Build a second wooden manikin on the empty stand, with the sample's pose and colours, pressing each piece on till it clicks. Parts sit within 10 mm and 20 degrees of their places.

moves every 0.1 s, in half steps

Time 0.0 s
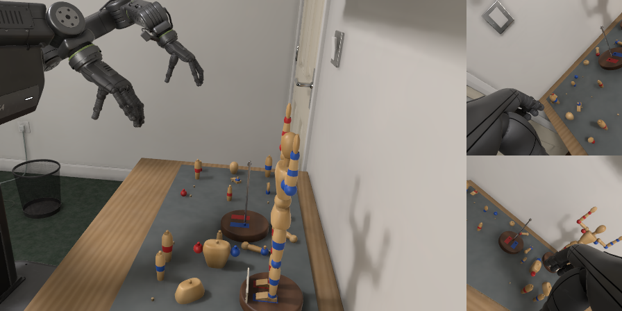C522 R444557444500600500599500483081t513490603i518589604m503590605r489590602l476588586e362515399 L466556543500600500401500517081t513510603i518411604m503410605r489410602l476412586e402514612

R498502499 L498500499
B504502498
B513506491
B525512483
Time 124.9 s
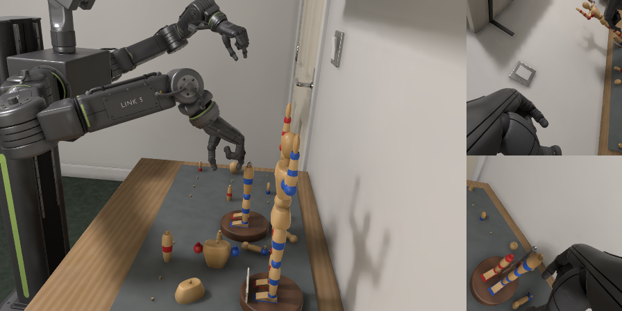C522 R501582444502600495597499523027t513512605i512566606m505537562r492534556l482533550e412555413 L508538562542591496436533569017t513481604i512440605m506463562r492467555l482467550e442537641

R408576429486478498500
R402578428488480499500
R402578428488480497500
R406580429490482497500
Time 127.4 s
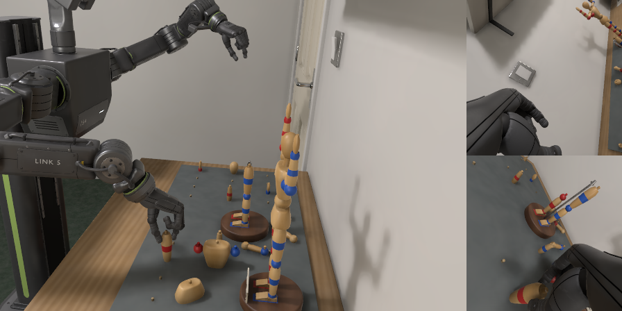C522 R474613422508599485591500543010t512522605i513551606m505537560r492534554l483533548e377560406 L508538562542591496436533569017t513481604i512440605m506463562r492467555l482467550e442537641

Rt501513497i502488496m500500497l500500498
Rm500500497r499500498l500500498
Rt501513497i501487496r499500498
R498496501i502487496m500500497r500500498l500500498
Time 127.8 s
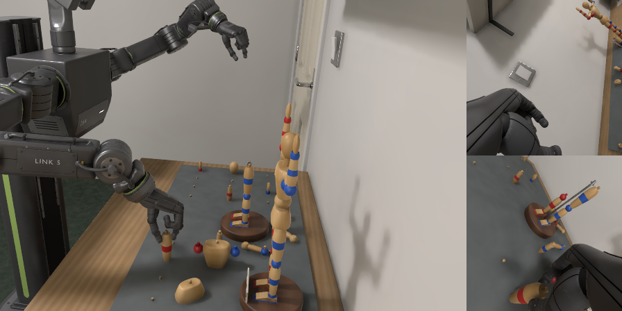C522 R474613422508599485591500543009t512522605i513551606m505537557r491534551l482533546e377560406 L508538562542591496436533569017t513481604i512440605m506463562r492467555l482467550e442537641

R498490501r500500498
R499482502m500500498r500500498l500501498
R501474504m500500498r500500498
R511464520
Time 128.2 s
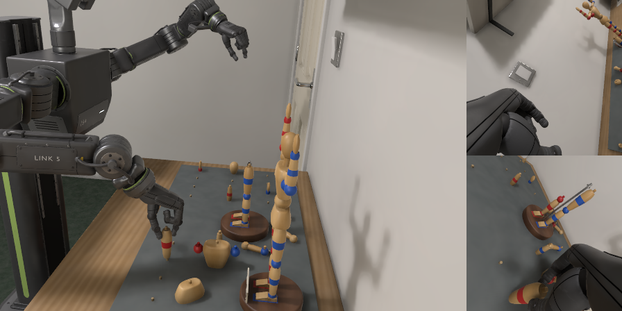C522 R474610422508598484591500542010t512522605i513551606m506537554r492534549l482534544e377560406 L508538562542591496436533569017t513481604i512440605m506463562r492467555l482467550e442537641

R522456540
R541450566m500501498r500501499l500501499
R556448587
R570446604e601496511 Le500498500
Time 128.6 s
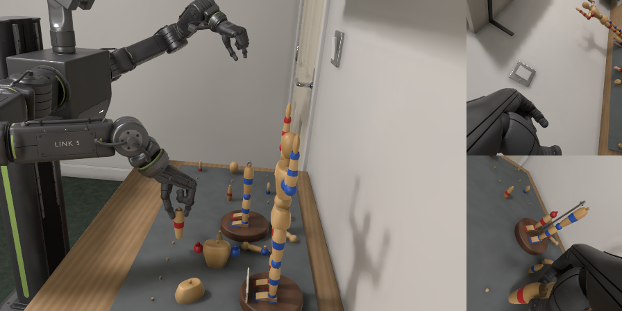C522 R480602432507599485590500543010t512522605i513551606m506538552r492534548l482535543e384560406 L508538562542591496436533569017t513481604i512440605m506463562r492467555l482467550e442537641

R576446610
R583444610t502513497r500501499
R588442607
R591440602
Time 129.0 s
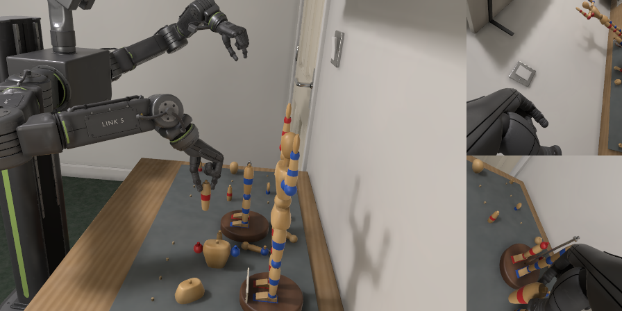C522 R494593449507599484591500543010t513522605i513551606m506538552r492535547l482535543e402559409 L508538562542591496436533569017t513481604i512440605m506463562r492467555l482467550e442537641

R595440595
R601442584
R601446569e611470570
R586462542
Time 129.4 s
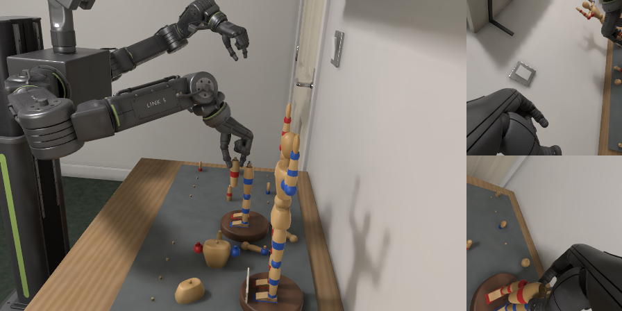C522 R510584461507599485591501543010t513522605i513551606m506538552r492535547l482535543e421556418 L508538562542591496436533569017t513481604i512440605m506463562r492467555l482467550e442537641

R564478517
R537492500
hold
hold
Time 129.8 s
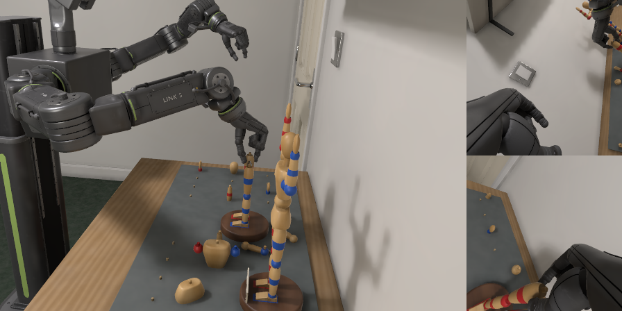C522 R516582462507599485591500542010t513522605i513551606m506538552r492535547l482535543e428554423 L508538562542591496436533569017t513481604i512440605m506463562r492467555l482467550e442536641

hold
hold
R499504498
R499506496502500501500
R499508496
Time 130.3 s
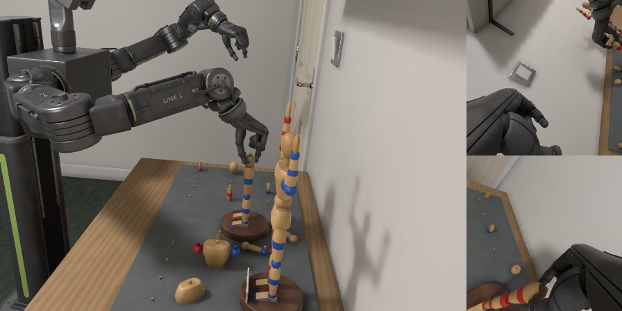C522 R517583462507599485591500543010t513522605i513551606m506538552r492535547l482535543e428555423 L508538562542591496436533569017t513481604i512440605m506463562r492467555l482467550e442537641

R499508496
R499508498
R498510499
R498512499
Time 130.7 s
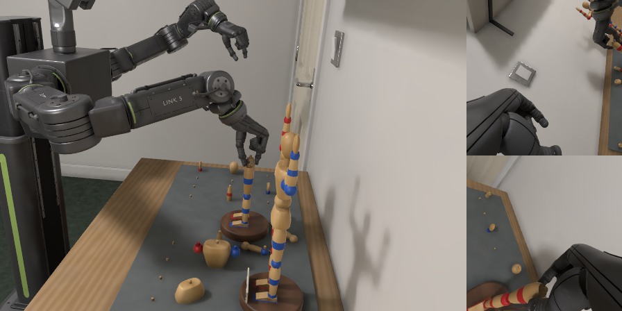C522 R517584461507599485590500543010t513522605i513551606m506538552r492535547l482535543e428555423 L508538562542591496436533569017t513481604i512440605m506463562r492467555l482467550e442537641

R498514501
R498514499
hold
hold
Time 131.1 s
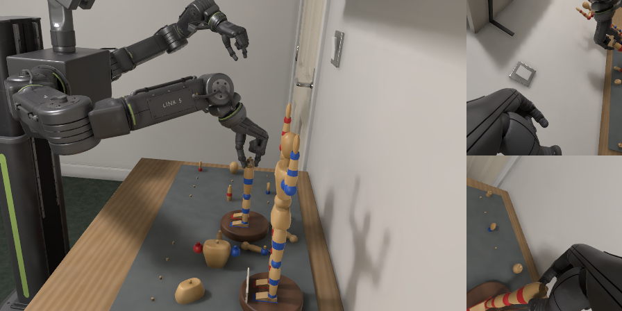C522 R517586461507599485591500543010t513522605i513551606m506538552r492535547l482535543e428556423 L508538562542591496436533569017t513481604i512440605m506463562r492467555l482467550e442537641

hold
R496502501
hold
Rt501510498i502490497
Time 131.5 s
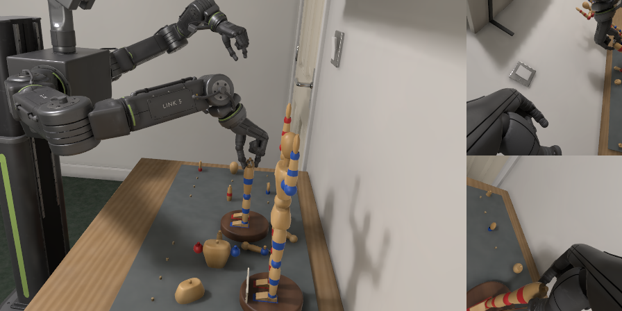C522 R517586461507599485591500543010t513522605i513551606m506538552r492535547l482535543e428556423 L508538562542591496436533569017t513481604i512440605m506463562r492467555l482467550e442537641

Rt500503499i500497499
R496500499t500499500i500501500
R494500498t500499500
Rt500498500i500502500
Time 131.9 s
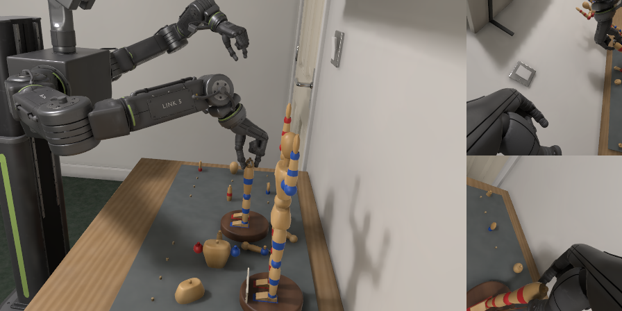C522 R517586461507599485591500543012t513521605i513553606m506538552r492535547l482535543e428556423 L508538562542591496436533569017t513481604i512440605m506463562r492467555l482467550e442537641

R494498498t500498500i499502500
R496492499t500495500i499507500m500500501r500500501l500500501
R498472501i499508499m500497503r500498503l500500502
R496452501501500502500t500498499i500506499m500497505r500499505l500499503
